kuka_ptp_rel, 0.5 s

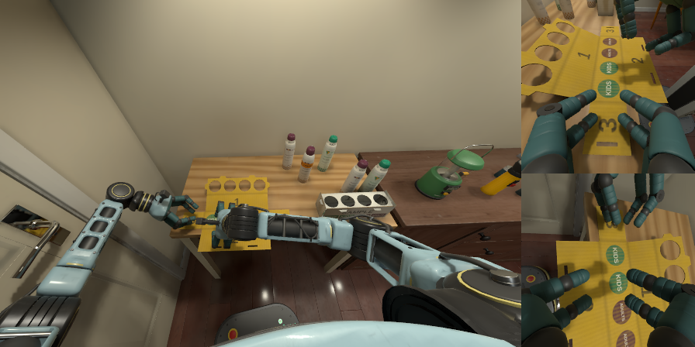R joints 36 20 -72 114 18 -76 89, 415 63 67, 46 35 -81, 88 -26 39, 40, tips 19 -28 113, 19 28 113, -19 29 113, -19 -28 113. L joints 29 31 -25 69 92 -89 -2, 486 164 48, -13 -80 -59, -99 16 0, 29, tips 19 23 130, 19 -23 130, -19 -23 130, -19 22 130. Torso joints 719. Base. Head -12 48. Camera 130 -15 618, 65 -14 -74, -21 -98 0

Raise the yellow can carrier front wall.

R: PTP_REL {A1 -3.25, A2 -8.05, A3 -7.39, A4 -7.14, A5 -12.21, A6 0.24, A7 6.47}
R: GRIP(40.4)
L: PTP_REL {A1 0.08, A2 -0.08, A3 -0.06, A4 -0.13, A5 -0.07, A6 0.02, A7 -0.01}
L: GRIP(34.3)
L: SET_thumb({thumb_x 0.0, thumb_y 9.7, thumb_z 3.6})
L: SET_index({index_x 0.0, index_y -13.9, index_z 4.7})
L: SET_middle({middle_x 0.0, middle_y -14.0, middle_z 4.8})
L: SET_ring({ring_x 0.0, ring_y 14.9, ring_z 4.8})
